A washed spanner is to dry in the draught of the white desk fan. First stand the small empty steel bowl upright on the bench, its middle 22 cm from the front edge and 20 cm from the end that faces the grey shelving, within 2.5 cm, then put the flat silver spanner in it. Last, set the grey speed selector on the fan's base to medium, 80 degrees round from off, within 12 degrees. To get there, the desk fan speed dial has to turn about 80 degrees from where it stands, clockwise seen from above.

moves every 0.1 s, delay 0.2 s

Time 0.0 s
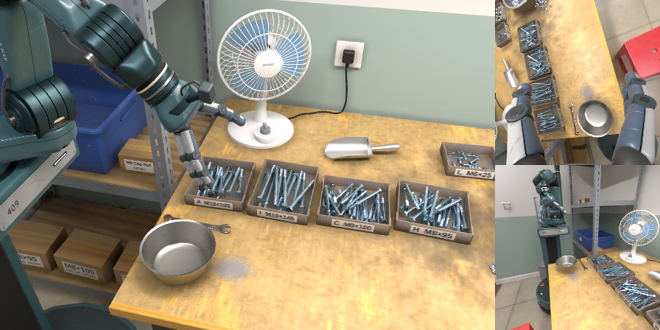C537 R489604397562578498458530414106t500437622i510562623m490562623e408546430

R499499499
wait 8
R498501500t500501500i500499500m500499500
R496506506501499501500t500509500i500491500m500491500
R494512513502498502500t500512500i500488500m500488500
R491521523502497504500t500511499i500489499m500489499
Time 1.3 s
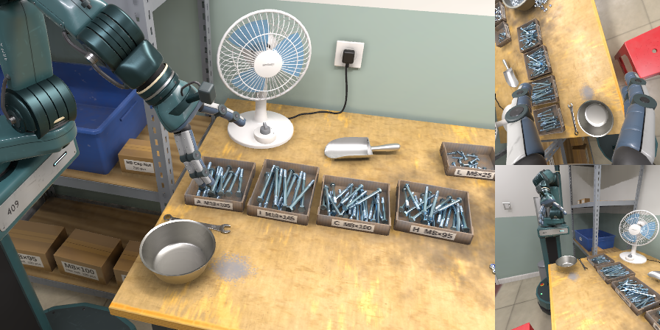C537 R489606399561579499459531414100t500442623i510557624m490557624e408546430

R487528530503496506500t500508499i500490499m500490499
R485532535503496508500t500507499i500489496m500489496
R483533536503496508500t500506500i500488492m500488492
R482534536503496508500t500506499i500486487m500486487
R481535534502496509500t500506495i500488489m500488489
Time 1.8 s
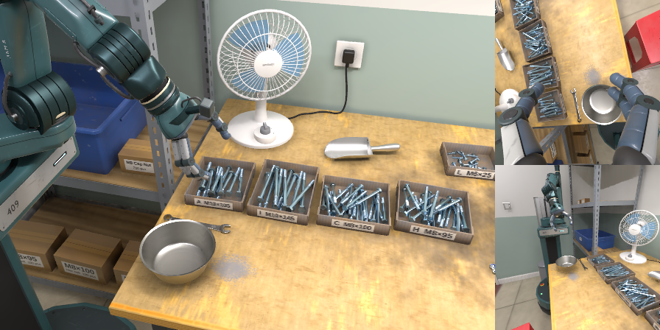C537 R482620415552585506461530413071t500454622i510540620m490540620e407546434

R480535534501496510500t500508492i500489493m500489493
R480536533500496510500t500509490i500490498m500490498
R480537532499496509500t500511490i500495499m500495499e515505511
R479537530498495509500t500509494i500495500m500495500e517508515
R479539529497495509500t500507497e521510513
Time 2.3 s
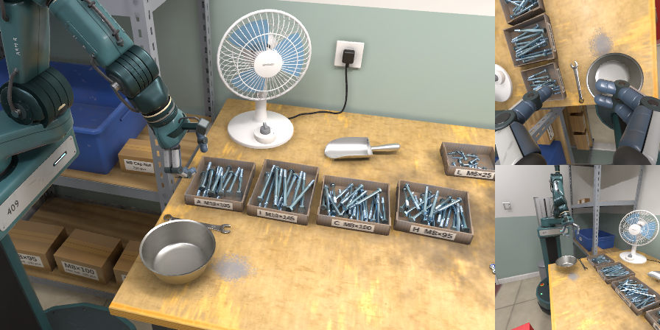C537 R471643435534593510463523410040t500469610i510523609m490523609e412547438

R480540527496495509500t500506499i500498500m500498500
R481542524495495508500t500506500
R482543523494495507500
R483544522493495506500
R486542520493494505500
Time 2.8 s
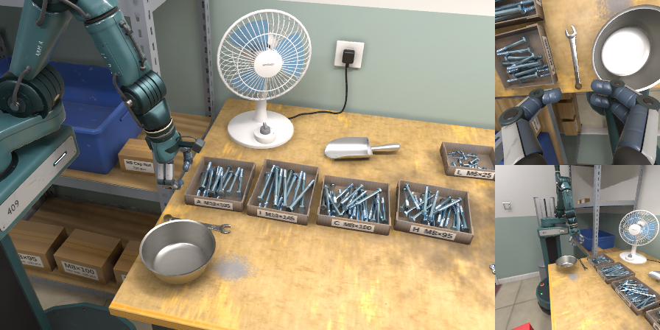C537 R462663448520598505468511406029t500477608i510521609m490521609e426555446

R489533514494495504500
R493522509496497503500
R497510503
R498503500
hold
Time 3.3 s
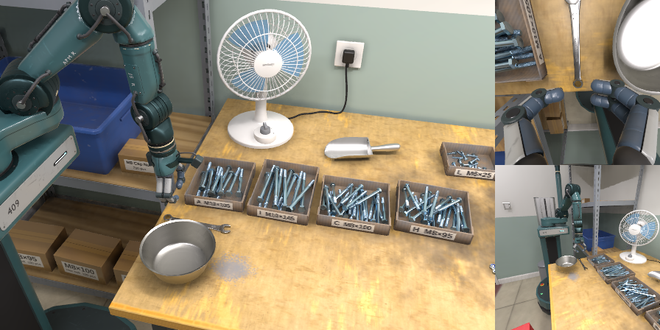C537 R457679455513599496475500403028t500478609i510521609m490521609e438566455

hold
hold
hold
R499499499
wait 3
R497508499500499502500
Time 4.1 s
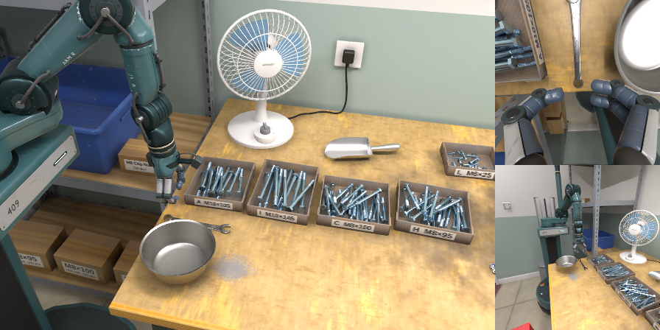C537 R457679455513599497475500403028t500478609i510521609m490521609e437566455

R495517499501499504500
R494529500502499507500
R492537501502500508500
R493536501502500506500
R496530501502500504500
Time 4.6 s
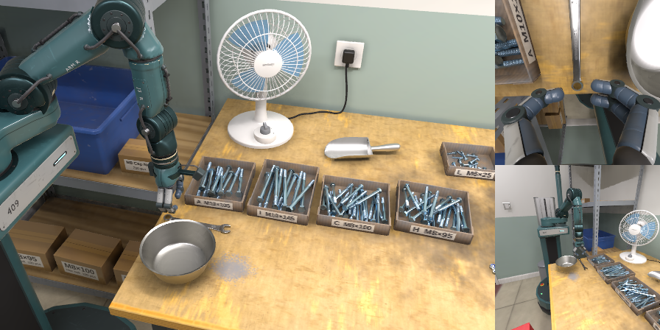C537 R455691456504600499476500403028t500478609i510521609m490521609e443577455

R497521500
R498513499
R499506499
hold
Rt500499500
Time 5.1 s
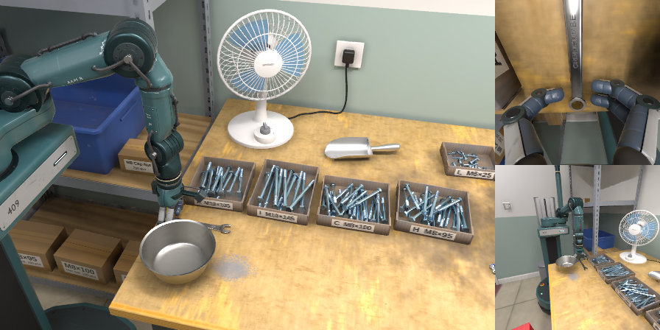C537 R454701456500600500476500403028t500478608i510521609m490521609e445588455

Rt500501499i500498499m500498499
Rt500504498i500496499m500495499
Rt500508496i500492497m500492497
Rt500511495i500490496m500490496
Rt500500501i500499501m500499501
Rt500500504i500498503m500498503
Rt500494503i500498503m500503502
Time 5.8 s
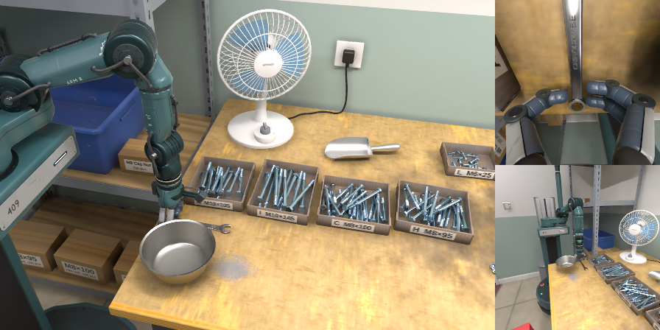C537 R454701456500600500476500403012t500486605i510513606m490513606e444588455

Rm500502501
Ri500495500
Ri500495500
Ri500495500
Ri500495500
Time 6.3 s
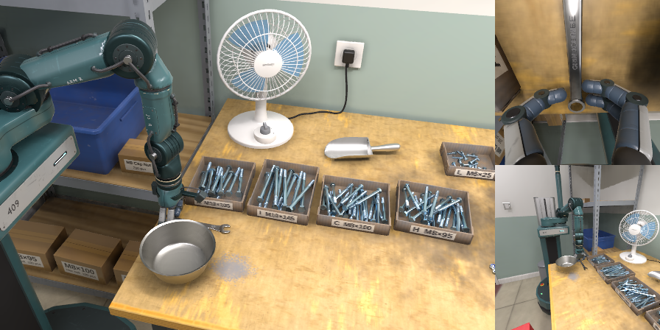C537 R454701456500600500476500403018t500480608i510509609m490516609e444588455

Rt500503500i500497500
Rt500508498i500497498m500496498
R498499499500499500500t500512495i500494495m500492496
R496498499500496500500t500513494i500492494m500490496
R495497499500494500500t500509496m500494498
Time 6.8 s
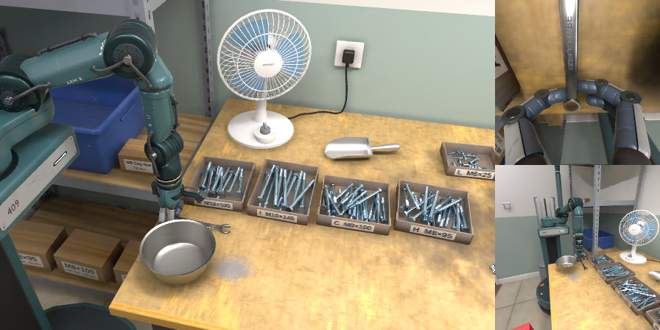C537 R454701456500600500476500403012t500483608i510506609m490514608e444588455

R494498499500493500500t500510495i500490495m500494498
R493499499500492500500m500493497
R492499499500491500500t500511494i500489494
R492499499500491500500
R493500499500492500500
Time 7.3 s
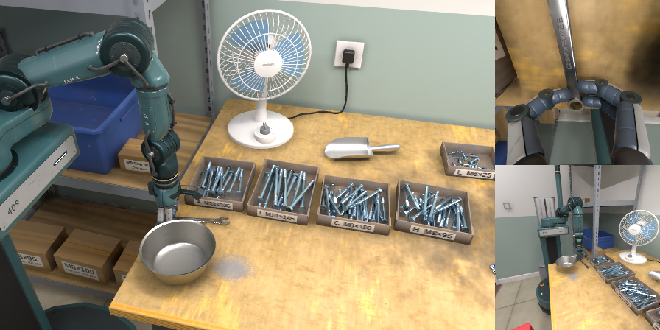C537 R451701456500600500488500401009t500485608i510506609m490511608e442587455

R493500498500492500500
R493500498500491500500
R493499499500491500500
R494499499500493500500
R495500499500495500500
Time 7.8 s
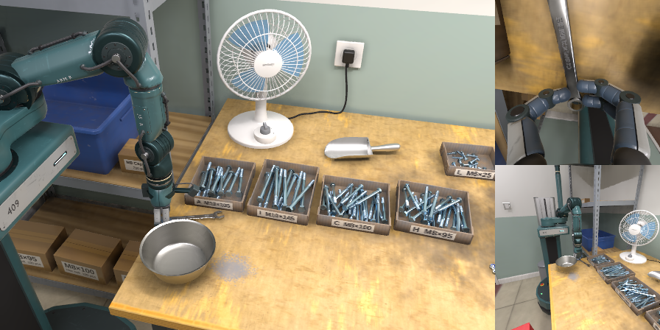C537 R448701456500600500505500400009t500485608i510506609m490511608e439587455

hold
hold
hold
hold
hold
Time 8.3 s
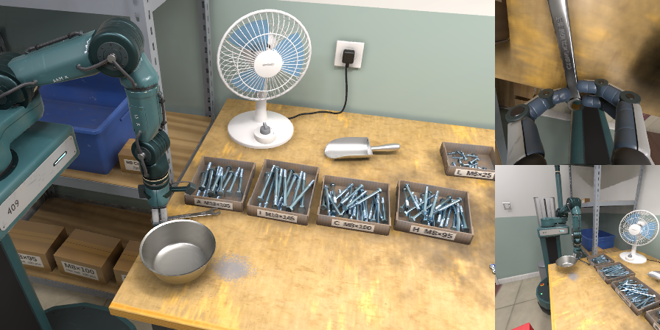C537 R447701456500600500511500401009t500485608i510506609m490511608e438587455

hold
hold
Rt500506497i500495497m500496498
Rt500501500i500499500m500499500
Rt500498500i500501500m500502500
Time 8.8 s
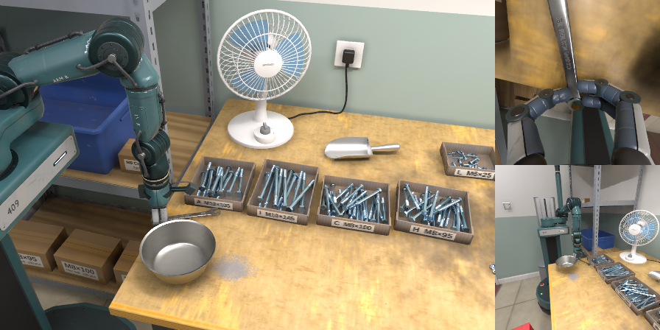C537 R447701456500600500511500401009t500485609i510506609m490511608e438587455

Rt500497500i500503500m500503500
Rt500496500i500504500m500505500
Rt500493500i500512500m500508500
Ri500514500m500508501
hold
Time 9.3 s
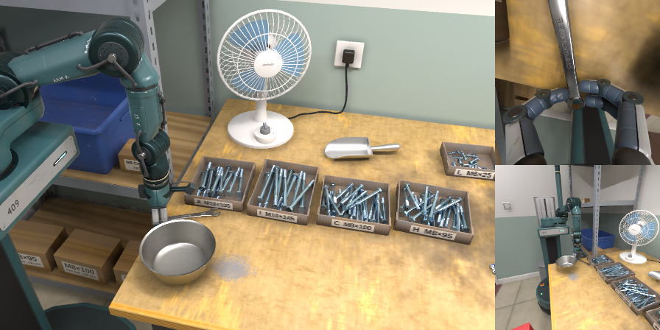C537 R447701456500600500511500401021t500480609i510513610m490517608e438587455

hold
hold
Rm500501500
hold
R499495500499500499500
R499488500498500499500
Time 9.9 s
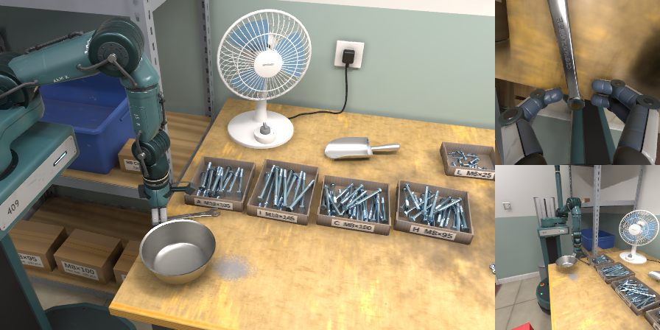C537 R447701456500600500511500401030t500477608i510522610m490522609e438587455

R500477500496500500500
R500465499496500500500
R500458494497501498500
R499455489498502495500
R499464485500503493500
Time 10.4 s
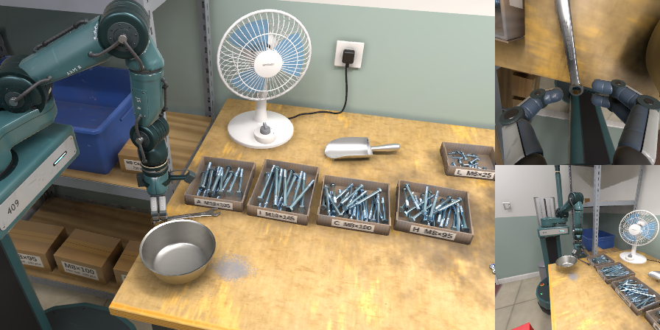C537 R447689456501600494511494401031t500477609i510522610m490522609e441572457

R500481483501503492500
R501493482502504492500e475496486
R501496481502504492500e473502487
R500495480502503492500e473501488
R501495477502504490500e478502486
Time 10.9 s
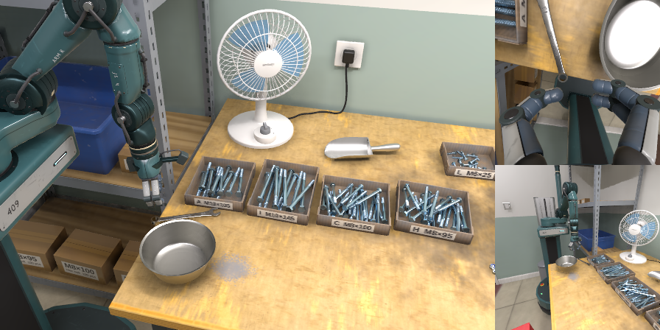C537 R448676447514599495504494400031t500477609i510522610m490522609e428563449

R502497468503505486500e488502474
R504497462505506483500e489504464
R507496457507507480500e486508457
R506496453508508478500e484513451
R505496451509507477500e486517443
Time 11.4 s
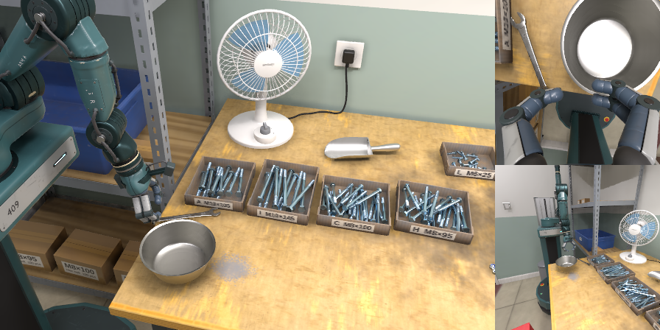C537 R450674432538592499494502400031t500477609i510522610m490522609e419565433

R506496451509506476500
R507498453508507476500
R506500456507507478500
R503506469504505485500e491528459
R500513485502503493500e499525471
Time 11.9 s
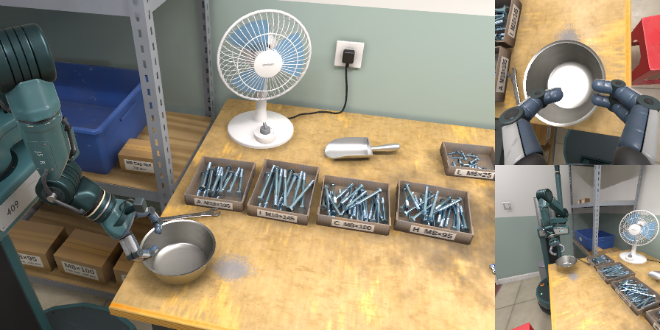C537 R455672406574567504486522404031t500477609i510522610m490522609e411577403

R500512496
R500505499500500499500
hold
hold
R501508501e505507494
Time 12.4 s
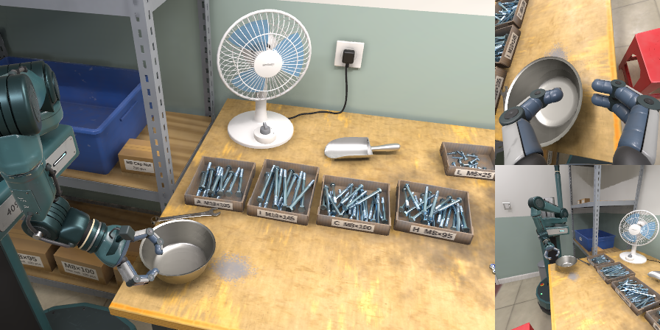C537 R456675400581559503485526405031t500477609i510522610m490522609e411585395

R504517503e510517490
R507526504
R508530505
R506526505
R504518503
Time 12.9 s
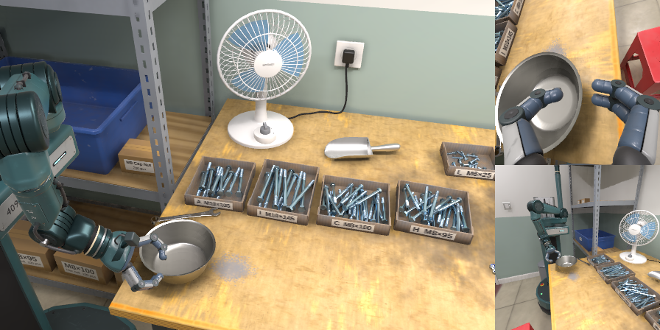C537 R458684402581559504485526405031t500477609i510522610m490522609e416595391

R502509501
R500502500
hold
hold
Rt500505499i500495499m500496500
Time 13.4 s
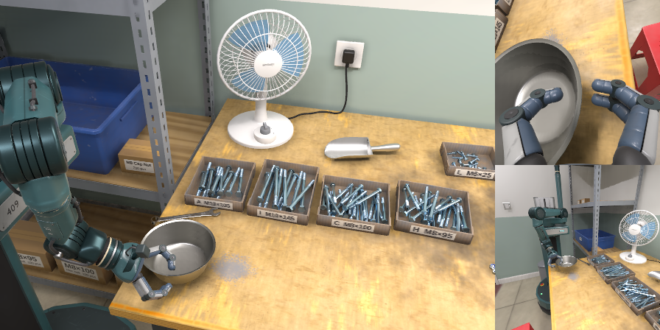C537 R460691403581559503485526405031t500477609i510522610m490522609e418601392

Rt500506499m500495500
Rt500505500i500495500m500495500
Ri500495500m500495500
Rt500502500i500495500m500495500
Rt500502500i500495500m500495500
Rt500503500i500495500m500495500
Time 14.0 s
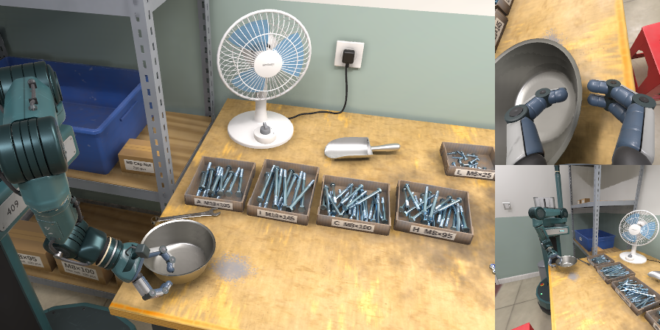C537 R460691403580559503485526405018t500483608i510515609m490515609e418601392

Rt500504500i500495500m500495500
Rt500504500i500495500m500495500
Rt500504500i500495500m500495500
Rt500504500i500495500m500495500
Rt500504500i500495500m500495500
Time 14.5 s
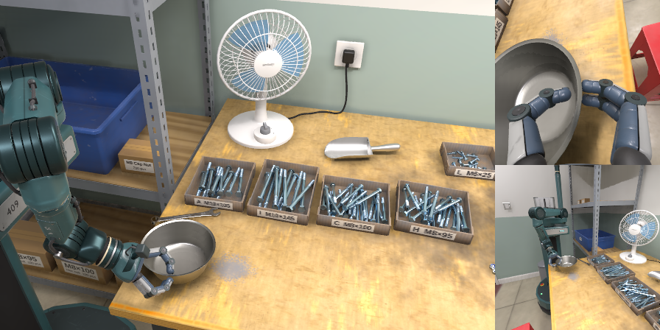C537 R460691403580559503485526405007t500487608i510509609m490509609e418601392

Rt500504500m500496500
Ri500499500
Rt500505496i500495497m500496497
Rt500510491i500491493m500492494
Rt500515487i500487490m500488491
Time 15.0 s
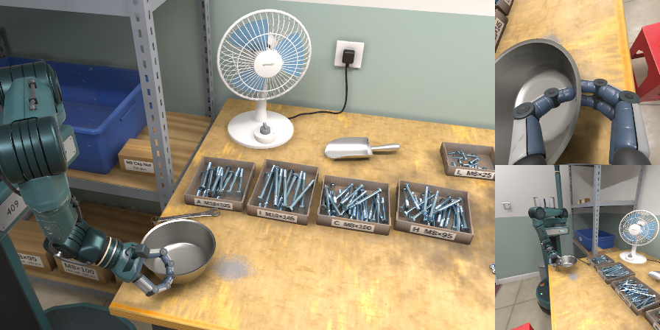C537 R460691403580559503485526405000t500491609i510505610m490504609e418600392

R500494500t500514488i500488491
R501488500t500515489m500487492
R505483502i500488493
R509480504500500500500m500487491
R509482504
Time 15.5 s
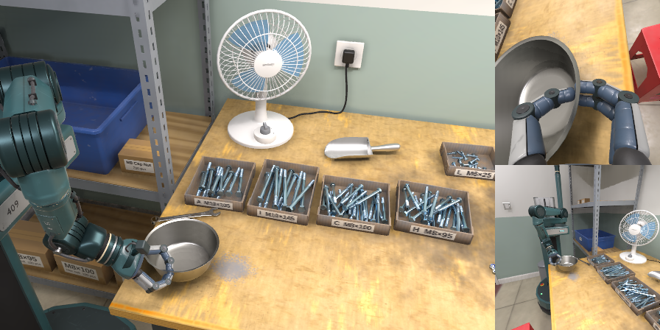C537 R462685404580559503485526405000t500491608i510504609m490504609e419596393

R507487503
R504493502
hold
hold
hold
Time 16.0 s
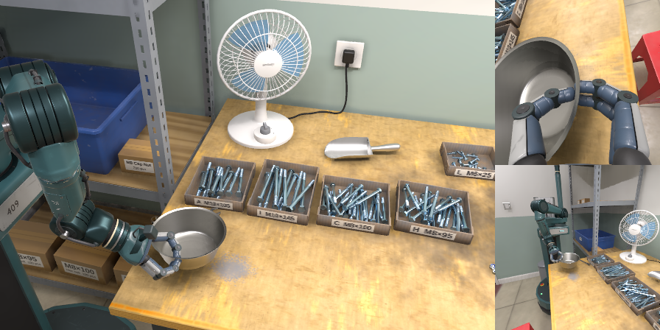C537 R464681406580560503485526405000t500491608i510503609m490504609e422590397

R506499502501499500500
R516499507501498500500e514500514
R527500512502496500500e521499521
R536500517503495500500
R541500519503495499500
R540503518502495499500
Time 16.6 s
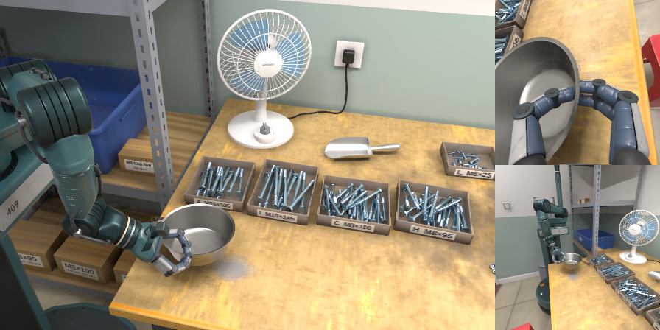C537 R476681411580560509490528405000t500491608i510503609m490504609e431590405

R526513512502497500500
R511522505501499500500
R502521500
R499515499
R498507499
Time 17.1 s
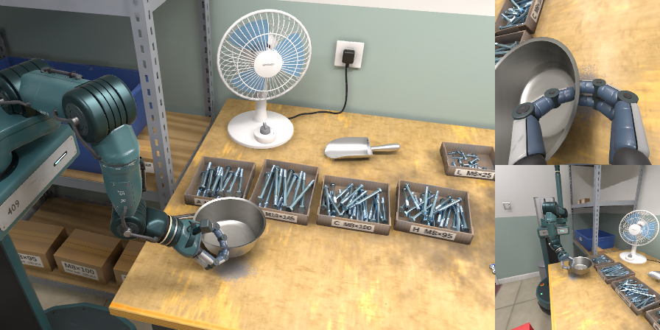C537 R488689417579559515495531405000t500491608i510503609m490504609e440598410

hold
hold
R499500499t500508495i500494497m500493496
Rt500499500i500499500m500499500
Rt500498500i500501500m500502500
Rt500497500i500503500m500503500
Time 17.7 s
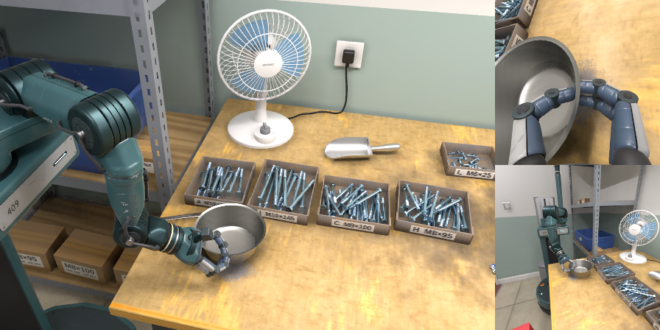C537 R488691417580559514495531405000t500491608i510504609m490504609e441600410

Rt500497500i500504500m500505500
R499499500t500492501i500510500m500510500
Rt500489499i500515500m500514500
Rt500492499m500512500
hold
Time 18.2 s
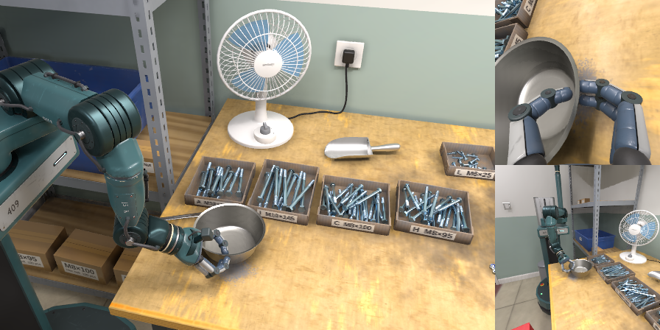C537 R488691417579559515495531405012t500484609i510510609m490511609e441600410

Rt500499500
hold
hold
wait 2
R498495498
R496486496
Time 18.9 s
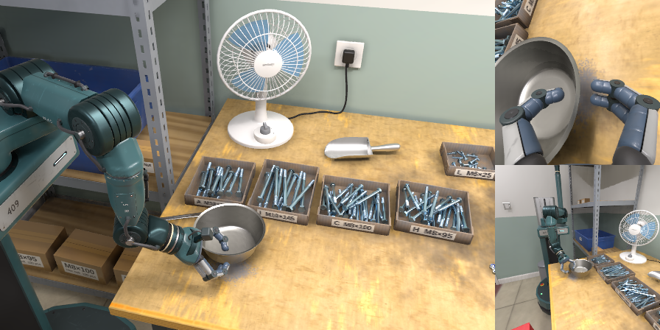C537 R488691417579559515495531405028t500478608i510521609m490521609e441600410

R492474495500499500500
R488462496499498502500
R482464508496495506500e483456516
R475477528492492511500
R471489542490489514500
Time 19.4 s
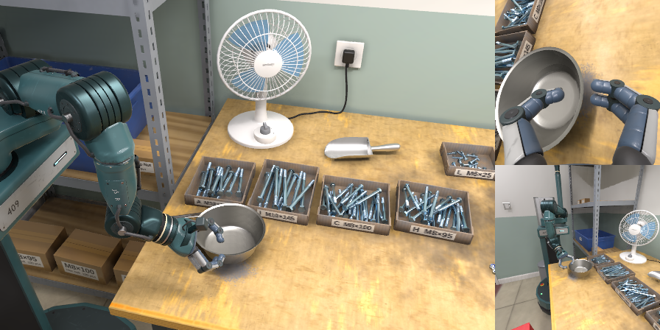C537 R484678415578561515496529404028t500478608i510521609m490521609e435584411

R471496546490488515500
R472500546490489515500
R472503546490489515500
R472506546490489515500e488490551
R473509544490489515500
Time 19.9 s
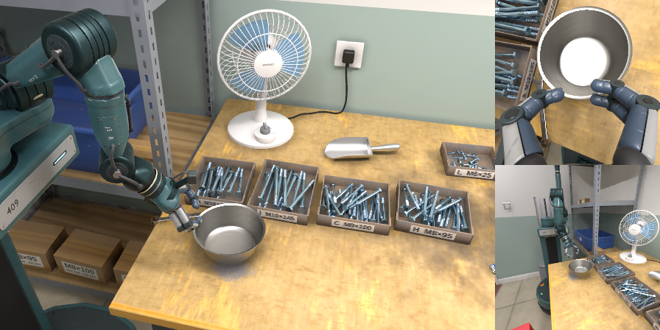C537 R469675438556582515510512401028t500478608i510521609m490521609e431571435

R477508537491490513500
R484506526494493509500
R490504515497496506500
R496502506
hold
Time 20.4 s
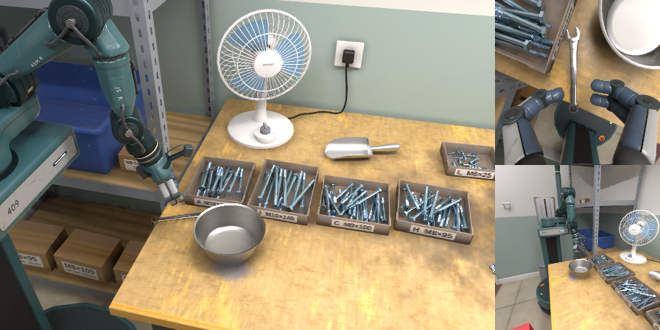C537 R457679458534593509525500403028t500478608i510521609m490521609e426570453

R500500499500500500500
hold
hold
R500507499499501504500
R500515499498502510500
R502523500497502515500
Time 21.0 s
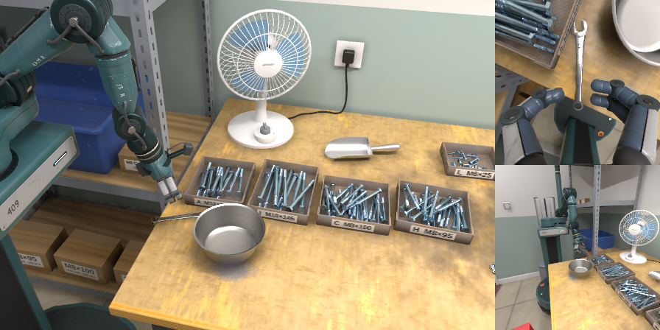C537 R456680459532594509525500403028t500478608i510521609m490521609e427571454

R503528500496502518500
R502530499496503517500
R501531498496502513500
R499527498498501508500
R498519499
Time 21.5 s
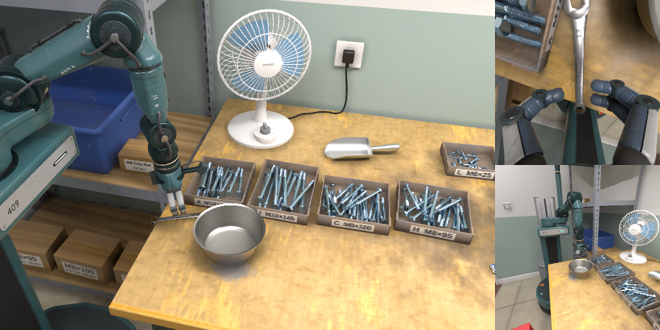C537 R457696459502600500521500402028t500478608i510521609m490521609e446583457

R499510499
R498503500
R499501500
hold
hold
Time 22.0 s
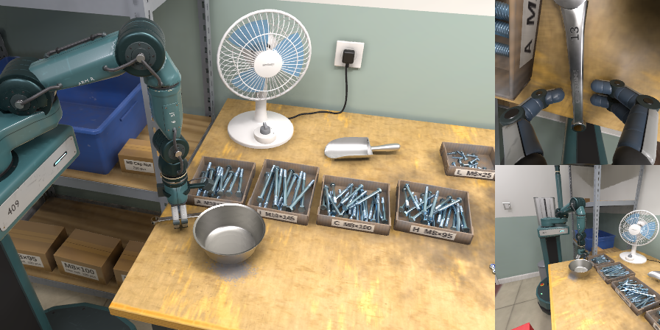C537 R457702459500600500520500402028t500479608i510521609m490521609e449588457

Rt500506500i500495500m500495500
hold
hold
Ri500496501m500496501
Ri500496501m500496501
Rt500502501i500496501m500496501
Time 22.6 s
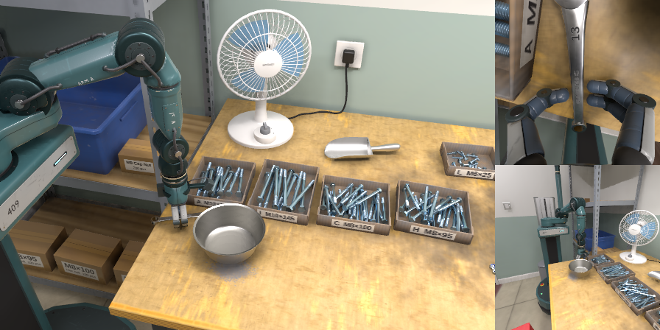C537 R457702459500600500520500402017t500484608i510515609m490515609e449588457

Rt500503500i500495500m500495500
Rt500503500i500495500m500495500
Rt500503500i500495500m500495500
Rt500499500i500500501m500501500
Rt500503498i500498499m500498499
Rt500508495i500494496m500494496
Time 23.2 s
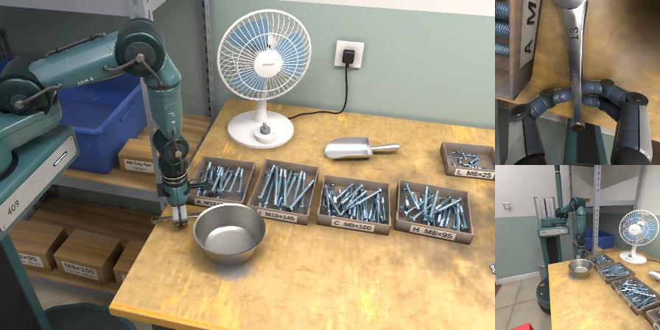C537 R457702459500600500520500402008t500487607i510510608m490510608e449588457

Rt500511494i500492496m500492496
Rt500509495i500492496
R499497499m500492497
R499493499t500506498i500494498m500494498
R499484499t500504499i500496499m500497499
R497474497t500502500i500498500m500499500
R497472496
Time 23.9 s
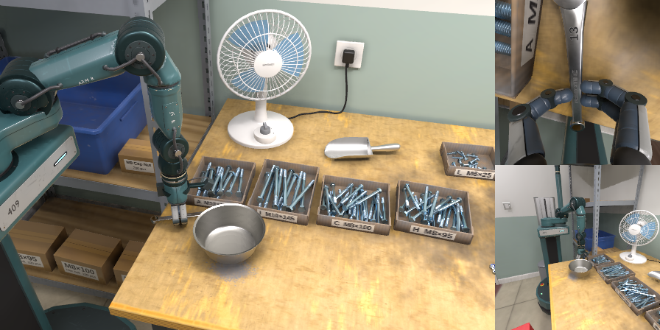C537 R457700459500600500520500402007t500488608i510510608m490509608e449585457

R498477496t500503498
R498481497t500505497i500497498m500497499
R498483498
R498483498e501484496
R498482498500500500500i500496499e499484494
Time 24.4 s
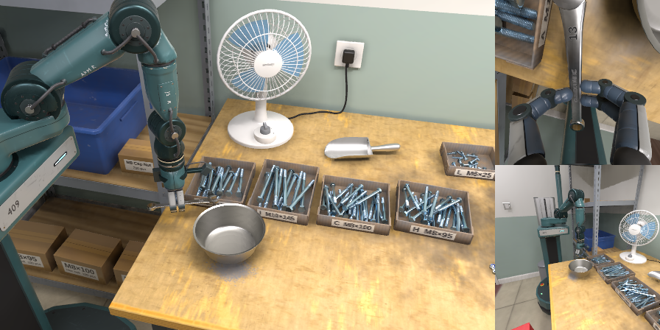C537 R456687457500600500520500402007t500488608i510509609m490509609e447573454

R498482498e492485493
R497488500t500506496i500495498m500496498
hold
hold
Rt500508495i500494497m500495498
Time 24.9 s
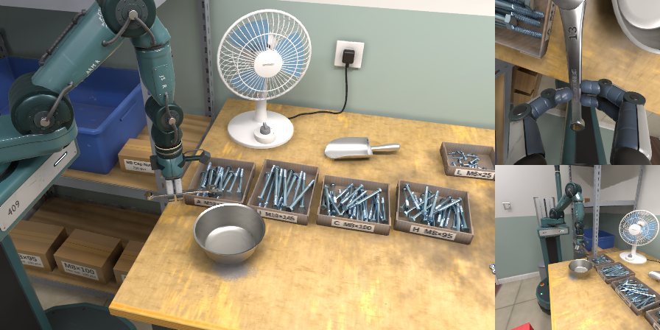C537 R456679457500600500520500402007t500487608i510509609m490509609e445566452

R500499498
R505498495501499498500t500509494i500493496m500494497
R512498492502497495500
R524498486503494491500
R534497479504492488500
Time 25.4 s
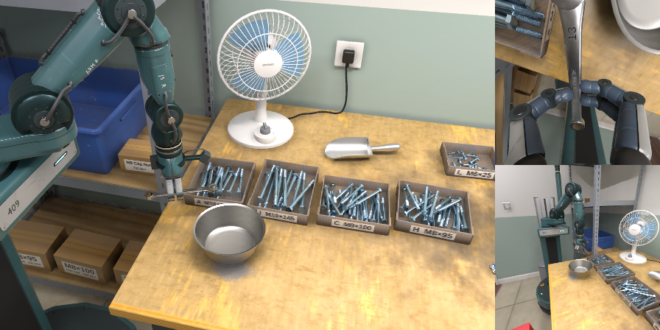C537 R458679456502600501521500402007t500488609i510509609m490509609e446566450

R540496475505491486500
R542496474506490485500t500510493m500493497
R543496474506490484500
R542497475505490484500
R535506479504492487500
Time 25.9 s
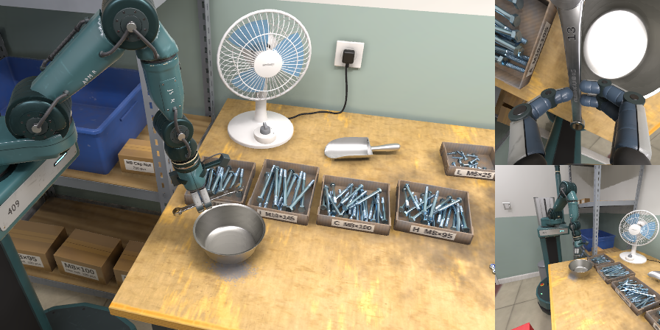C537 R478678444524596512537502407006t500488609i510509609m490508609e452568433

R526518484504494490500
R514525491502497494500
R504527496
R499522499500500499500
R498515500
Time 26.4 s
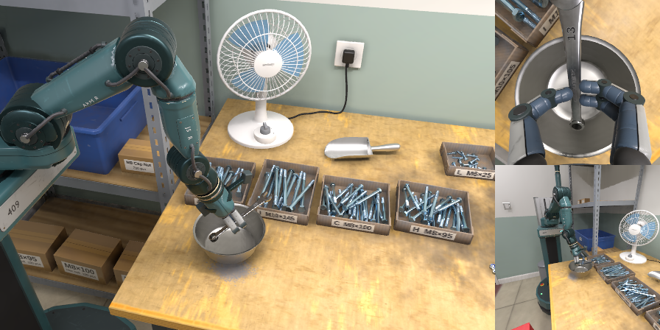C537 R493688436539590520547499412006t500488609i510508609m490508609e461580424

R498508500
R498502499
hold
hold
Rt500509494i500494498m500495498
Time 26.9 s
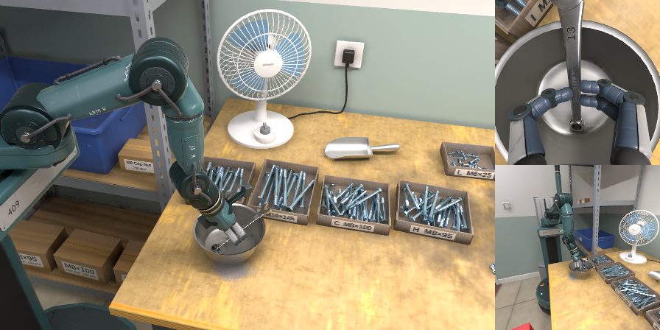C537 R493692436540590521547499412006t500488609i510508609m490508609e463584424

Rt500504497i500498499m500498499
Rt500499500i500501500m500501500
Rt500498500i500502500m500502500
Rt500497500i500504500m500503500
Rt500496500i500505500m500505500
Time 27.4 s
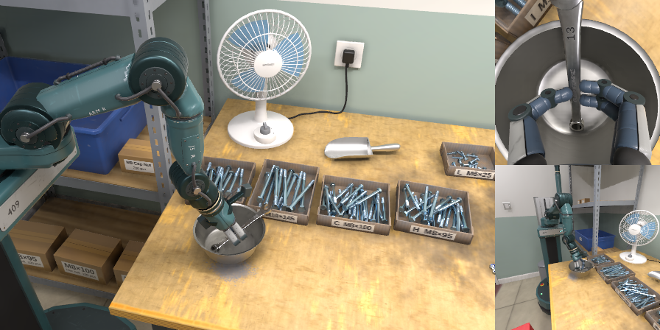C537 R493692436540590520547499412008t500486609i510509609m490509609e463584424

Rt500491499i500510500m500511500
Rt500493499i500509500
Rt500496499
Rt500499500
hold
